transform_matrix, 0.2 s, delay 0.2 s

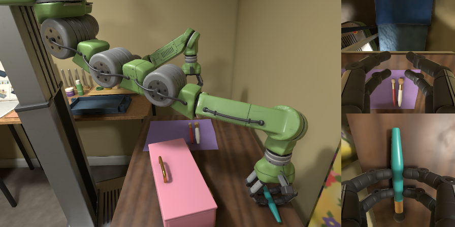R 554 -589 1, 0 0 -100, -95 32 0, 13, tips 18 -15 130, 18 14 130, -18 14 130, -18 -14 130. L 546 1 120, 0 0 -100, 95 -32 1, 25, tips 18 21 147, 18 -20 147, -18 -20 147, -18 20 147. Base. Camera 210 -916 512, 20 86 -47, 96 -26 -7
right matrix: -0.322 -0.947 -0.003 0.554 -0.947 0.322 0.001 -0.589 0.000 0.003 -1.000 0.001; gripper: 0.013; thumb: 0.018 -0.015 0.130; index: 0.018 0.014 0.130; middle: -0.018 0.014 0.130; ring: -0.018 -0.014 0.130
left matrix: 0.319 0.948 0.005 0.546 0.948 -0.319 -0.002 0.001 0.000 0.005 -1.000 0.120; gripper: 0.025; thumb: 0.018 0.021 0.147; index: 0.018 -0.020 0.147; middle: -0.018 -0.020 0.147; ring: -0.018 0.020 0.147
base: 0.000 0.000 0.000

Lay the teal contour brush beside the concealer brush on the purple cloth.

right matrix: -0.322 -0.947 0.007 0.546 -0.947 0.322 -0.005 -0.562 0.003 -0.008 -1.000 0.038; gripper: 0.000; thumb: 0.018 -0.011 0.128; index: 0.018 0.007 0.126; middle: -0.018 0.007 0.127; ring: -0.018 -0.007 0.127
left index: 0.018 -0.021 0.147; middle: -0.018 -0.021 0.147; ring: -0.018 0.021 0.147
